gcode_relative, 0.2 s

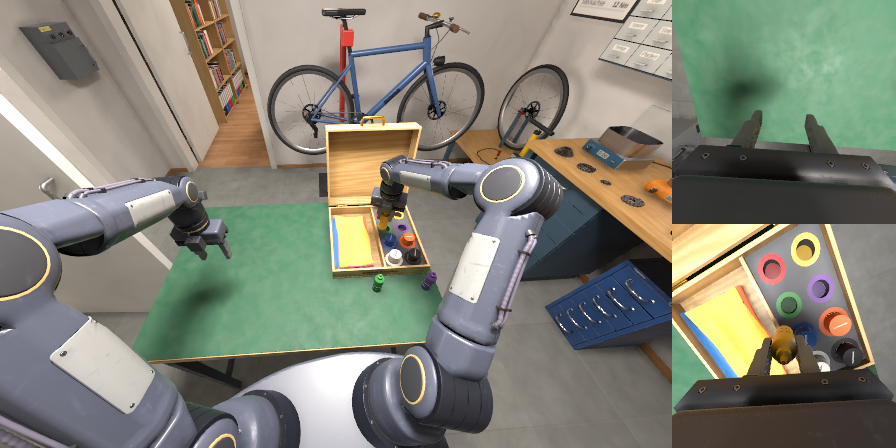R 565 -306 1009, 12 -7 -99, -50 -87 0, 31. L 467 239 1073, 0 1 -100, -15 -99 -1, 58. Base. Head -12 48. Camera 51 -17 1597, 65 -14 -74, -21 -98 0

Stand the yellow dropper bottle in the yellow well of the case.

T1 G91 G1 X24.7 Y-28.7 Z-0.9 A0.2 B0.3 C3.0 S28.2
